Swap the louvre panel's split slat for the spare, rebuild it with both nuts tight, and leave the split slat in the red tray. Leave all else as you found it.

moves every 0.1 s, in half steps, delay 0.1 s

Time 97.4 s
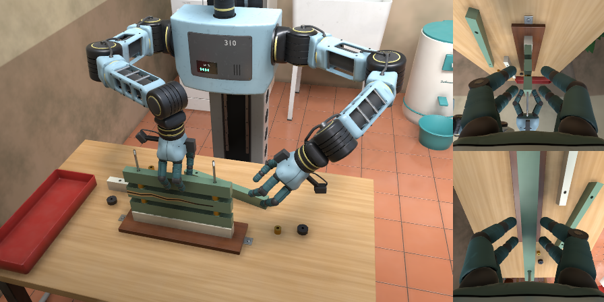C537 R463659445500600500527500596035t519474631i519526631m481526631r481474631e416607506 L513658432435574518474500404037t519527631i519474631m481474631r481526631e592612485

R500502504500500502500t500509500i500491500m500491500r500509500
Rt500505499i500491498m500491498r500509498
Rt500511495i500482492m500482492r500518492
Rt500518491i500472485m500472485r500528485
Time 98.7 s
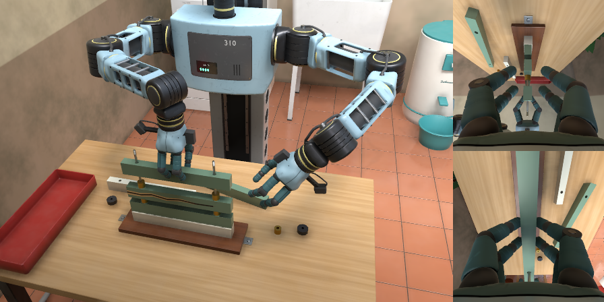C537 R463651445500600500527500596016t519484629i519516630m481516630r481484630e417604506 L513658432435574518474500404037t519527631i519474631m481474631r481526631e592612485

R498388504
R498398504
R503418508
R515460525
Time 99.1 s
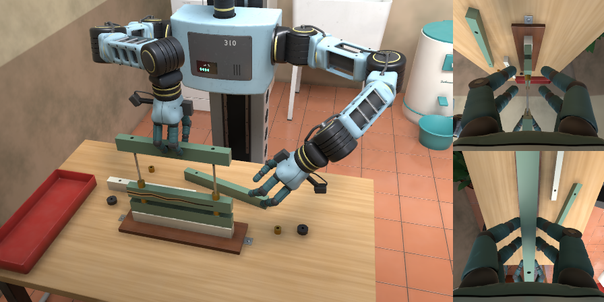C537 R464631446500600500527500596016t519484629i519516630m481516630r481484630e421594507 L513658432435574518474500404037t519527631i519474631m481474631r481526631e592612485

R529502545
R546544572
R560572590
R570590605502500500500
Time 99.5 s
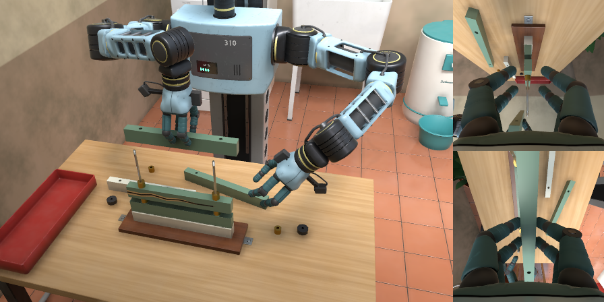C537 R469634453499600499527501596016t519484629i519516630m481516630r481484630e419594508 L513658432435574518474500404037t519527631i519474631m481474631r481526631e592612485

R574600611
R576604612
R576606612
R576608612
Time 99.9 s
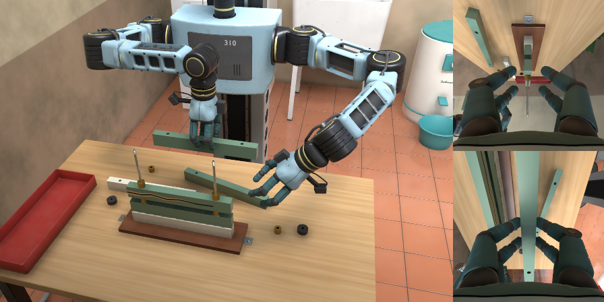C537 R482651471499600499527501596016t519484629i519516630m481516630r481484630e415600507 L513658432435574518474500404037t519527631i519474631m481474631r481526631e592612485

R574610611
R572614609504500498500
R570616605
R565620598
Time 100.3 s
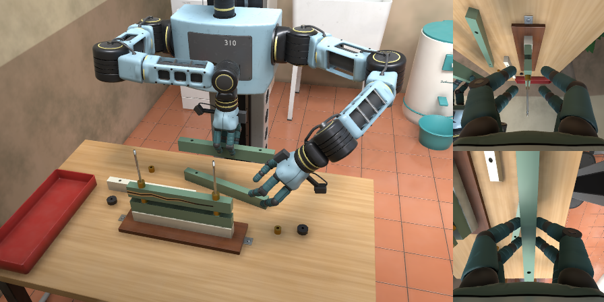C537 R495670489499600500527500596016t519484629i519516630m481516630r481484630e420607505 L513658432435574518474500404037t519527631i519474631m481474631r481526631e592612485

R558620586
R541612562
R524596538
R510572517
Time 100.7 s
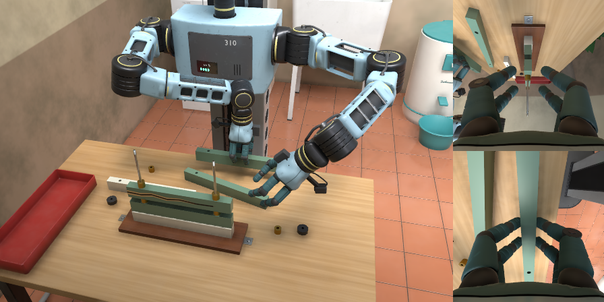C537 R505692503499600501527499596016t519484629i519516630m481516630r481484630e431618502 L513658432435574518474500404037t519527631i519474631m481474631r481526631e592612485

R501548508e514520500
R498526504e504504500
Re502498500
hold
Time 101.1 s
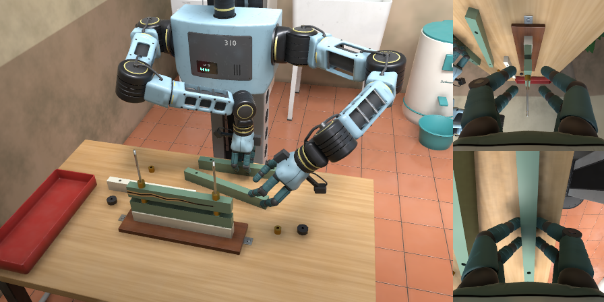C537 R505698504500600501527499596016t519484629i519516630m481516630r481484630e433620502 L513658432435574518474500404037t519527631i519474631m481474631r481526631e592612485

hold
hold
R498502504500500502500t500512495i500478490m500478490r500521490 L479494508
R498502504500500504500t500504498i500492497m500492497r500508497 L455492515
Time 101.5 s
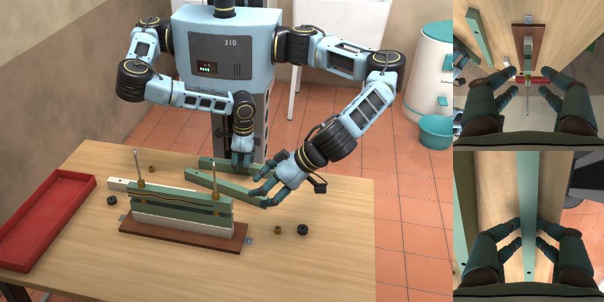C537 R505698504500600501527499596016t519484629i519516630m481516630r481484630e433620502 L513658432435574518474500404037t519527631i519474631m481474631r481526631e592612485

R498502502500500502500t500499500i500501500m500501500r500499500 L420492527500502498500
R498498502t500497500i500503500m500503500r500497500 L395500533
R498482502500500498500t500496500i500505500m500505500r500495500 L385516534
R498460502t500492501i500508500m500508500r500492500 L393530534
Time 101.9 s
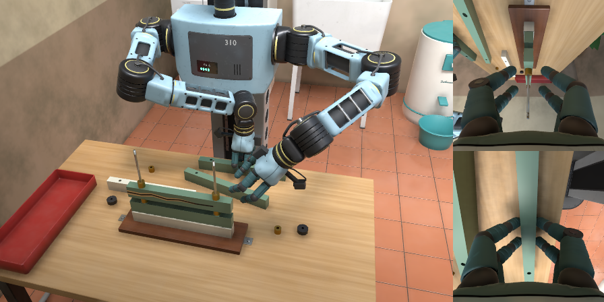C537 R505698504499600501527499596022t519481629i519519630m481519630r481481630e433620502 L497658436436574519473501404037t519527631i519474631m481474631r481526631e586611481

R496440496 L412534528t500499500
R487430489i500505501m500505501r500495501 L436530523
R463428472498500496500 L461518514
R433430453497500490500
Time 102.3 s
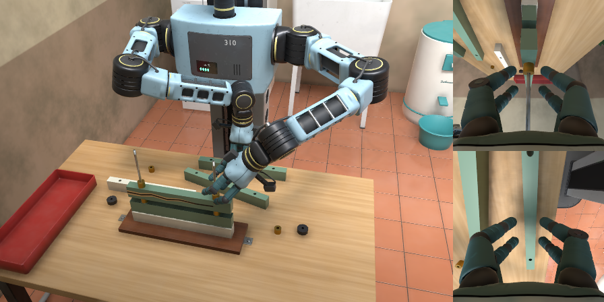C537 R504688502500600501527499596035t519474630i519525631m481525631r481475631e431616502 L485663440436574519473501404036t519526631i519474631m481474631r481526631e580613477

R401436440496500484500
R378440435493500477500
R365448438491500471500
R359454441488500467500
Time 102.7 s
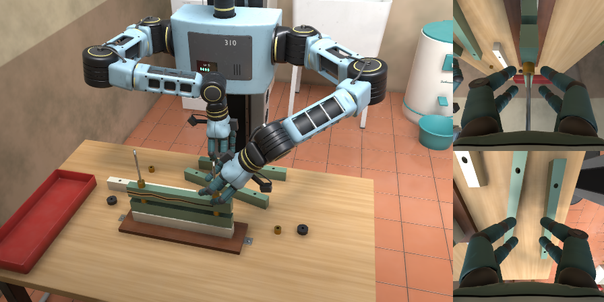C537 R485676491513599497527499596036t519474630i519526631m481526631r481474631e404611510 L484664440436574518473500404036t519526631i519474631m481474631r481526631e579613477

R356458447488500463500
R356462449488500461500
R354462449488502459500
R354464449488502459500
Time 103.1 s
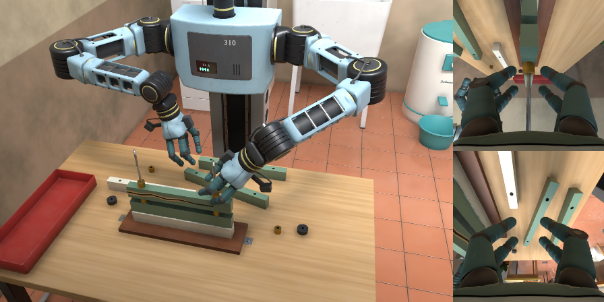C537 R461669481536593491527499596036t519474630i519526631m481526631r481474631e379614532 L484664440436574518473500404036t519526631i519474631m481474631r481526631e579613477

R352464450488500461500 L500500502
R356464447488500463500
R363462442489500469500
R377462437491500473500
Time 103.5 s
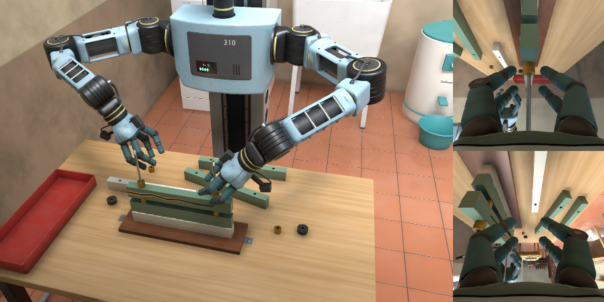C537 R436662472556582485527499596036t519474630i519526631m481526631r481474631e371618549 L483664440436574518473500404036t519526631i519474631m481474631r481526631e579613477

R411466435492500481500
R447474435495500488500
R492486441497500494500
R528498447498500496500e524498443
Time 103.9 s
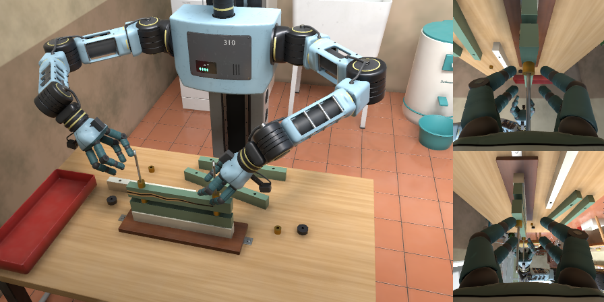C537 R424657460564575482527500596036t519474630i519526631m481526631r481474631e372619545 L483664440436574518473500404036t519526631i519474631m481474631r481526631e579613477

R560516457
R577530468
R576534478
R563528485
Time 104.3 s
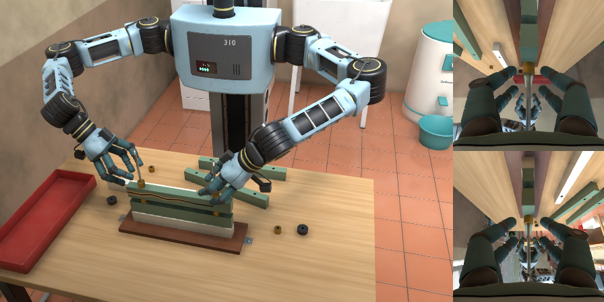C537 R433661454565574482527500596036t519474630i519526631m481526631r481474631e375619539 L484664440436574518473500404036t519526631i519474631m481474631r481526631e579613477

R540518494
hold
hold
hold
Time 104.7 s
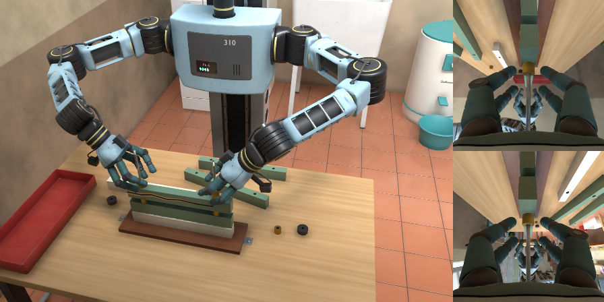C537 R440664452564574482527500596036t519474630i519526631m481526631r481474631e378621535 L484664440436574518473500404036t519526631i519474631m481474631r481526631e579613477

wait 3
R502498502
hold
hold
R502502500t500511501i500488500m500488500r500512500 L502500502t500489500i500513500m500511500r500489500
R504504500 L502500502498500500500r500488500
Rt500511501i500488500m500487500r500512500 Lt500488500i500513500m500512500r500488500
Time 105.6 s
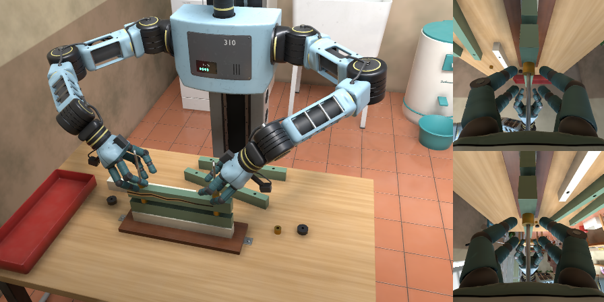C537 R440664452564574482527500596027t519478631i519522631m481522631r481478631e378621534 L484664440436574518473500404027t519521631i519478632m481478631r481522631e579613477

Rt499503499i500495499m500495499r500505499 Lt500498499i500505498m500504499r500496499
Rt499505498i500491497m500492497r500508497 Lt500496498i500508496m500507497r500494497
Rt500506497i500489495m500492496r500508496 Lt500495498i500510496m500507497r500493497
Rt500508498i500489496m500491497r500509497 Lt500493498m500507497
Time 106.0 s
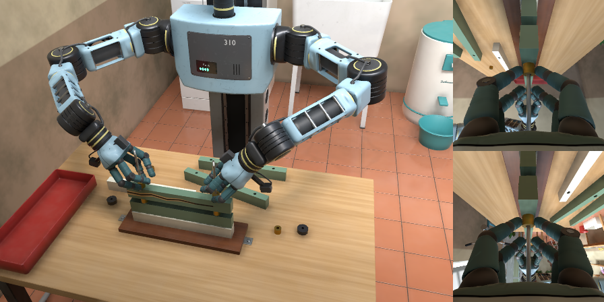C537 R440664452564574482527500596015t518484631i519515631m481510629r481489629e378621534 L484664440436574518473500404015t519516631i519485631m481489629r481512629e579613477

hold
Rm500497499r500503499
R500496502t500507497 L500496502m500501500
R500480502 L500482502i500510496
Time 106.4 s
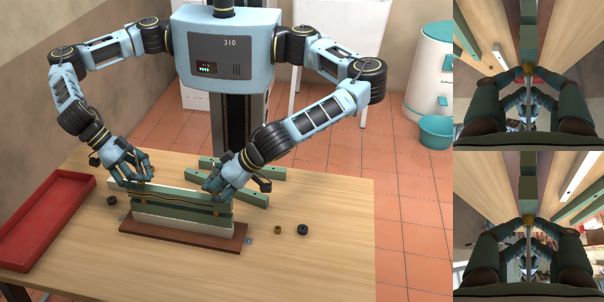C537 R440664452564574482527500596014t518485631i519515631m481507628r481493628e378621534 L484664440436574518473500404014t519515631i519485631m481492628r481508628e579613477

R500460502 L500462502
R500444502 L502444502
R502434502 L502432502e498468502
R502430502 L500430502e496466502
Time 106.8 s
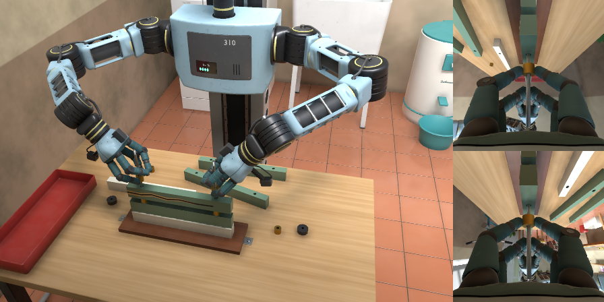C537 R440658452564574482527500596014t518485631i519515631m481507628r481493628e378619534 L484658440436574518473500404014t519515631i519485631m481493628r481508628e580611477

R502426502 L500428502e496470502
R500428502502500500500 L500428502
R500428502 L500430504
R500434502 L500434502500500500500
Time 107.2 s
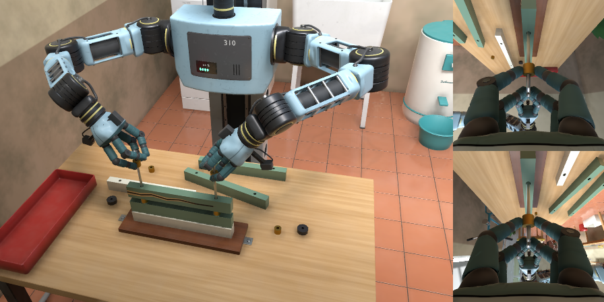C537 R440646452564575482527500596014t518485631i519515631m481507628r481493628e378615534 L484645440436574518473500404014t519515631i519485631m481493628r481508628e580606478

R502444504 L500444502
R502464504 L500462502
hold
hold
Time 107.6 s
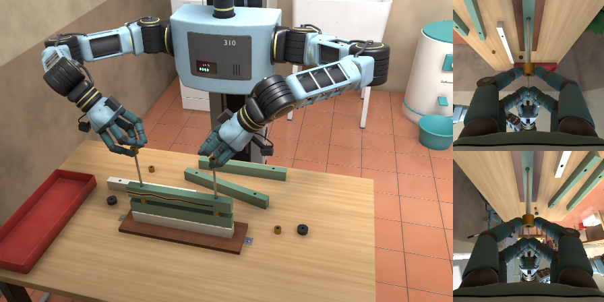C537 R440637452564575482527500596014t518485631i519515631m481507628r481493628e379611533 L484637440436575518473500404014t519515631i519485631m481493628r481508628e579602478

hold
R500498502t500506498i499489496
R500494502 L500496504
R500478502i499489496 L500480504
R500458502i499489496 L500460502
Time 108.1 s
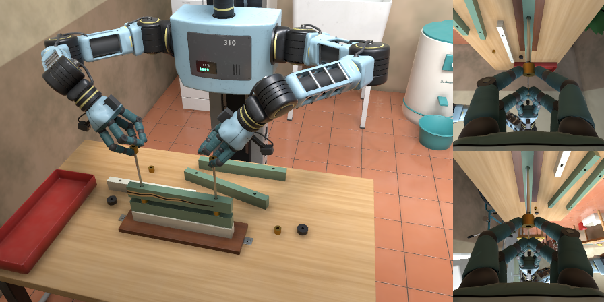C537 R440636452564575482527500596014t518485631i519515631m481507628r481493628e379611533 L484636440436574518473500404014t519515631i519485631m481493628r481508628e579602478

R501444506i499489496 L504448502
R497444512i498489496 L510452499
R493476527i498489496 L526484495
R485514544i498489496 L543522487
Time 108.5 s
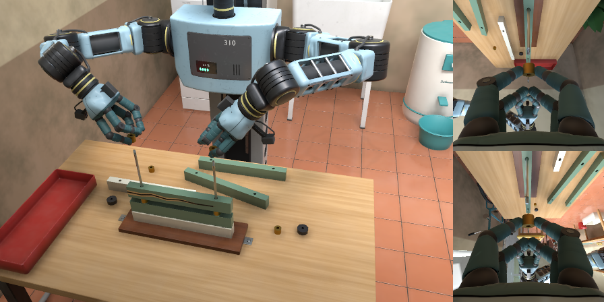C537 R440628453564575482527500596014t518485631i519515631m481507628r481493628e380608532 L485629440436574518473500404014t519515631i519485631m481493628r481508628e578600479

R475556567i498489496 L564566481
R467584586i498489496e452530592 L578594476i500509497
R463602603i498489496 L582616473
R462610613i498489496 L579626471498500500500
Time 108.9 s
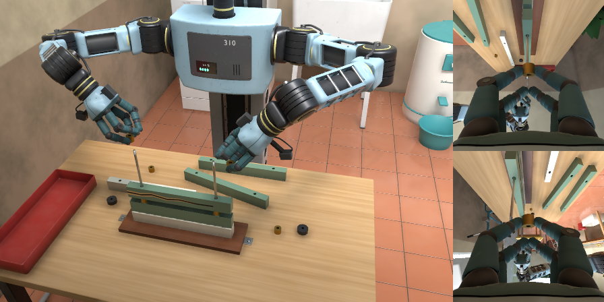C537 R435638464564574481528500596014t518485631i519515631m481507628r481493628e374612542 L495640436435574518473500404014t519515631i519485631m481493628r481508628e584604480

R460610617i498489496 L575634470
R458610619i498489496 L571638466e511546505
R458610619i498489496 L567640467e498544498
R459610621i498489496 L563640467
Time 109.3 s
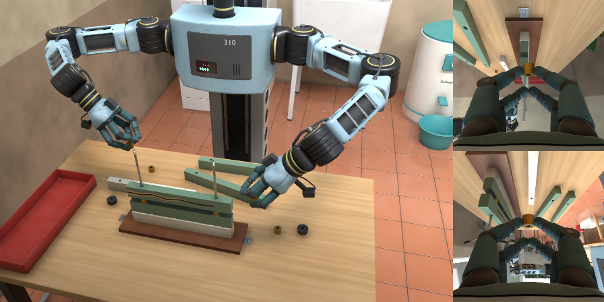C537 R428656484564574481528500596014t518485631i519515631m481507628r481493628e368617563 L508663430435574518473499404014t519515631i519485631m481493628r481508628e589613482

R458612619i498489496 L557638470
R460612617i498489496 L550632475498500500500
R463618607i498489496 L536614482
R470618592i498489496 L521594490
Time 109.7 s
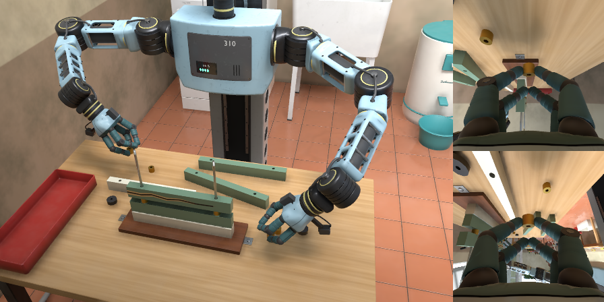C537 R421679506565574482527500596014t518485631i519515631m481507628r481493628e369617588 L518689424435574518473499404014t519515631i519485631m481493628r481508628e585624481

R479610565i498489495 L510566495
R486594538502500502500i497489495 L504542500
R494570517i497489496 L500520500
R499546506i497489496
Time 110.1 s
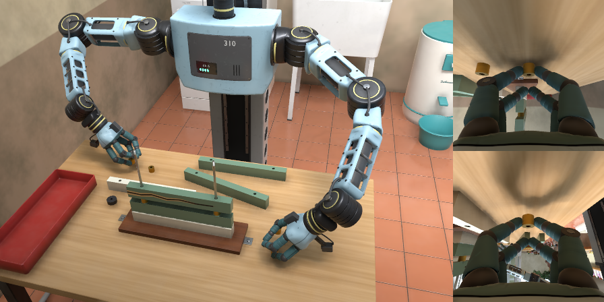C537 R418696514565574482527499596014t518485631i519515631m481507628r481493628e370617589 L519699424435574517473499404014t519515631i519485631m481493628r481508628e582629480

R500524504i497489496
Ri497489496
Ri497489496
Rt501506498i497489496
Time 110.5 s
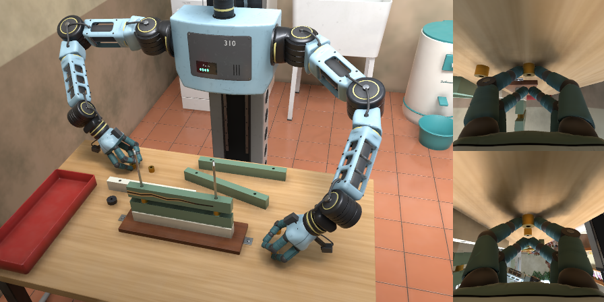C537 R418699514564575482527499596014t518485631i519515631m481507628r481493628e369618588 L519699424435574517473498404014t519515631i519485631m481493628r481508628e582629480

Ri497489496
Rt501505499i498492498r500501500 Lt500495498i500506498
R500500500500500502500t500502500i499497499m500499500 Lt500498499i500502499
Rt500499500i500501500m500501500r500499500 L500500502500500502500t500501500i500499500m500499500r500501500
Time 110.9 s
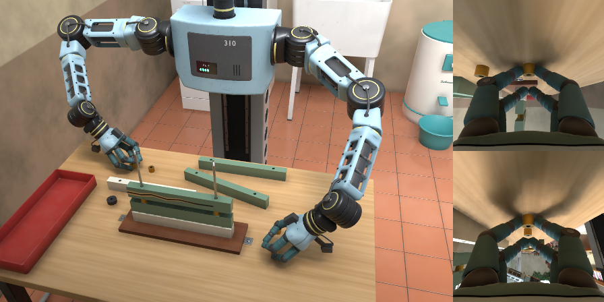C537 R418699514564575482527499596014t518485631i519515631m481507628r481493628e369618588 L519699424435574517473498404014t519515631i519485631m481493628r481508628e582629480

Rt500496500i500503500m500503500r500497500 Lt500503500i500497500m500497500r500503500
R500496500500500498500t500494500i500505500m500506500r500495500 L500496502500500500500t500505500i500495500m500494500r500506500
R500480500t500488500i500512500m500515502r500486502 L500478502500500498500t500511500i500488500m500486502r500514502
R502460500t500488500i500513500m500515502r500485502 L498458504i500486500m500486502r500514502
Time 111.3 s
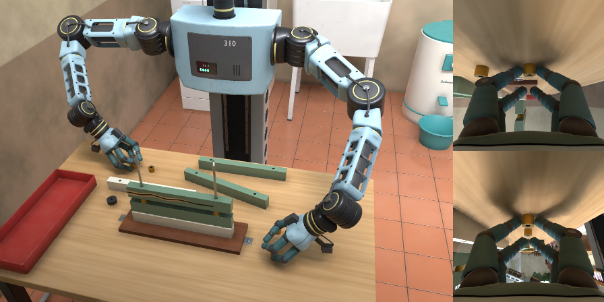C537 R417699514564575483527499596022t518480631i519518631m481510628r481489628e370618588 L519699423435574517473498404020t519519631i519483630m481489628r481511628e582629480

R511442491500500502500t500494500i500507500m500513502r500487502 L493442513500500498500t500505500i500492500m500488502r500512502
R522432480503500506500t501500500i500502500 L485440528497502494500i500497500
R543428453503500514500t500502500i500499500m500504501r500496501 L470450558497504488500i500501500m500495501r500504501
R565426431506500521500t500502500 L459464587494508479500m500497501
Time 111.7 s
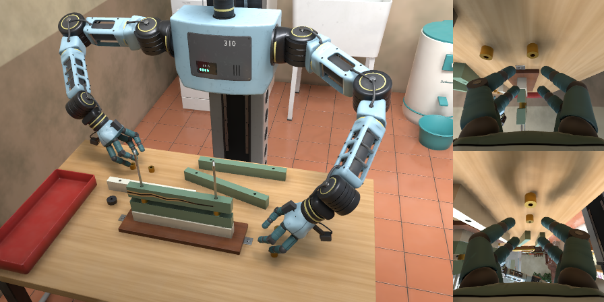C537 R420689512562576483527499596038t519473631i519527631m481524631r481476631e370617590 L518690426437576517473498404037t519526631i519473631m481476630r481524630e586625481

R581428413510500533500i500499500m500502500e483520375 L456480615490514465500e532448515
R590432402511500543500m500501500r500499500e490514330 L462490635485518455500e519446512
R589434396512500551500 L463492645482520448500
R589438394512502555500 L459492645480522444500
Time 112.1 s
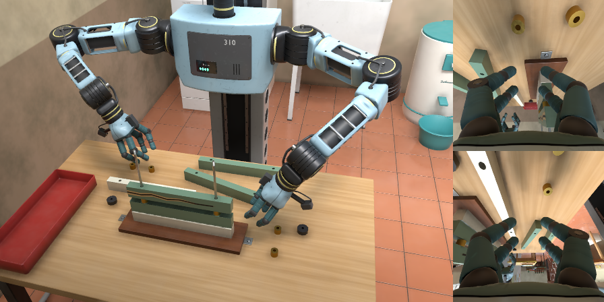C537 R434676494542590490526499597036t518474631i519526631m481526631r481474631e368620563 L510686449459590514464498407036t519526631i519474631m481474631r481525631e592614485

R587438392512502555500 L445490641478522444500
R587442388512502553500 L430492634476520446500
R586444384511500547500 L417494622479518456500
R583448378508500539500 L413498608482514468500e354462449
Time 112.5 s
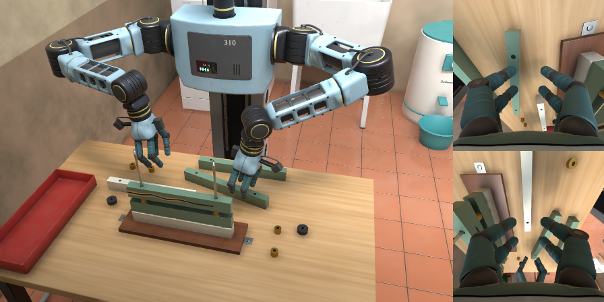C537 R446667477515599496527499596036t518474631i519526631m481526631r481474631e378616534 L502685469488599506454499411036t519526631i519474631m481474631r481525631e583608479

R579454375505500526500 L425498585490508481500
R573466375501500514500 L444500562495504490500
R559486391 L468500536
R545506411 L486500518
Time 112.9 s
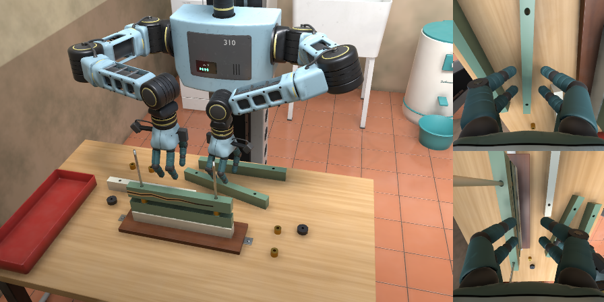C537 R460660454500600501527499596036t518474631i519526631m481526631r481474631e408609508 L489685483500600499449499414036t519526631i519474631m481474631r481525631e559603472

R526534441498500500500
R512554466
R503562488 L498498502500500500500
R500560498
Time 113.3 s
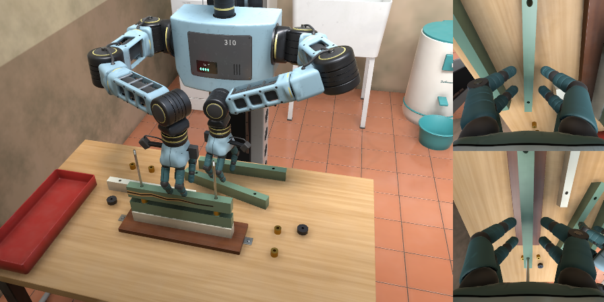C537 R464667445499600501527499596036t518474631i519526631m481526631r481474631e417612505 L489685484500600500449500414036t519526631i519474631m481474631r481525631e559603472

R498540502
hold
L500500502
hold
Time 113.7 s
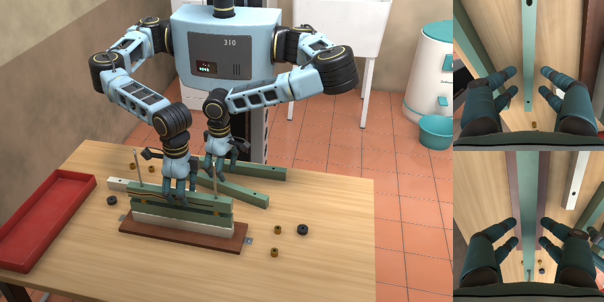C537 R464672445499600500527500596036t518474631i519526631m481526631r481474631e416615505 L489685484500600500449500414036t519526631i519474631m481474631r481525631e559603472

hold
R498500502t500512500i500488500m500488500r500512500 L500514502
R496502502498500498500 L500528500
Rt500504500i500497500m500497500r500503500 L500546500
Rt500505498i500491497m500491497r500510497 L500556502
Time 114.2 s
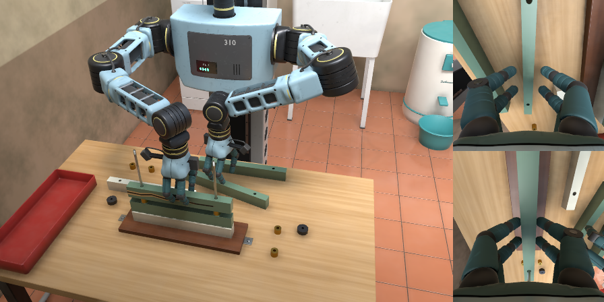C537 R464672445500600500527500596019t518483631i519518631m481518631r481482631e416615505 L489688484500600500449500414036t519526631i519474631m481474631r481525631e558604472

Rt500512494i500480491m500480491r500520491 L500552502
Rt500520490i500469484m500469484r500531484 L500540502500502500500
Rt500519491 L500522502
Rt500518492
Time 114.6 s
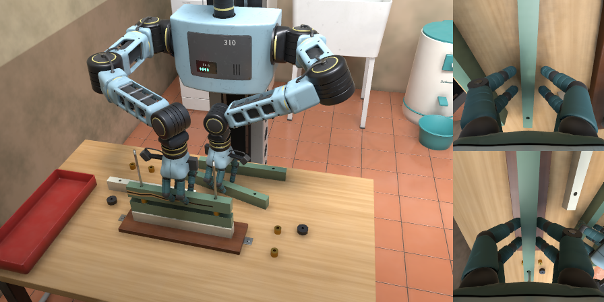C537 R464672445500600499527501596016t518484630i519516630m481516630r481484630e415615505 L489697484500600500449500414036t519526631i519474631m481474631r481525631e556608471

Rr500528485
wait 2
R500478502 L500500502500498500500t500489500i500511500m500511500r500489500
R500452502 Lm500512500
R500422502 L500500504t500490500i500511500
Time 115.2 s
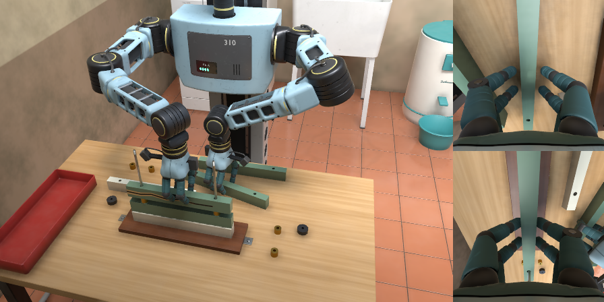C537 R464671445500600499527501596016t518485629i519516630m481516630r481484630e415613505 L489698484500600500449500414028t519521631i519478631m481478631r481522631e556609471

R500400504 Lt500496499i500507498m500508498r500492498
R500388504 Lt500489495i500517493m500518492r500482492
R500386504 Lt500482491i500527486m500528485r500472485
R500386502 Lt500481491i500528485m500529484r500470484
